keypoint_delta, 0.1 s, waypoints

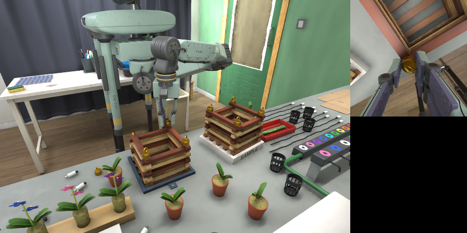R -30 331 616, 0 100 0, -100 0 9, 22. Base. Camera 471, -1 46 89, 100 1 0

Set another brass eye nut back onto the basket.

R501501501487500481511500515 B500500500
